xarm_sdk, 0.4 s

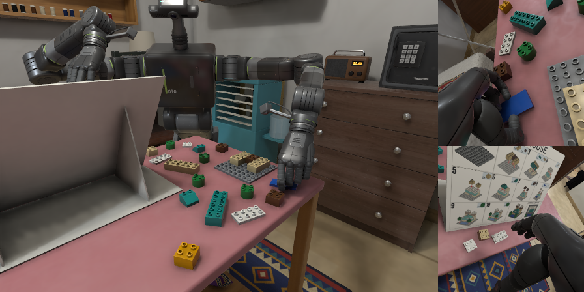R 528 -166 191, 0 0 -100, 100 0 0, 96, tips 15 -12 123, 21 106 124, 4 106 125, -13 107 122, -28 104 102. L 679 346 2, -1 0 -100, -92 40 1, 15, tips 17 -25 107, 18 -67 108, 6 -44 65, -10 -41 58, -21 -40 53. Base. Camera 1223 198 317, -93 -3 -36, -3 100 0
right.set_servo_cartesian([528.0, -166.2, 191.1, -179.7, 0.0, 90.0])
right.set_gripper_position(850)
right.move_thumb(15.0, -12.0, 123.1)
right.move_index(21.1, 105.6, 124.2)
right.move_middle(4.0, 106.3, 125.3)
right.move_ring(-12.5, 106.7, 121.6)
right.move_little(-28.1, 104.4, 102.2)
left.set_servo_cartesian([679.2, 346.0, 1.6, 179.6, -0.1, -113.4])
left.set_gripper_position(135)
left.move_thumb(17.1, -25.0, 106.9)
left.move_index(18.1, -66.9, 108.2)
left.move_middle(6.5, -43.7, 65.4)
left.move_ring(-9.7, -40.9, 58.0)
left.move_little(-21.2, -39.8, 52.5)
base.move(0.0, 0.0, 0.0)

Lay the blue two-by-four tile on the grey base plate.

right.set_servo_cartesian([527.4, -166.3, 191.8, -179.7, -0.1, 90.0])
left.set_servo_cartesian([648.3, 283.1, 45.2, 180.0, -0.1, -123.6])
left.set_gripper_position(6)
left.move_thumb(17.7, -32.1, 104.4)
left.move_index(19.3, -57.9, 104.5)
left.move_middle(6.5, -44.8, 62.9)
left.move_ring(-10.7, -42.1, 56.2)
left.move_little(-21.3, -40.7, 51.2)
base.move(0.1, 0.0, 0.0)
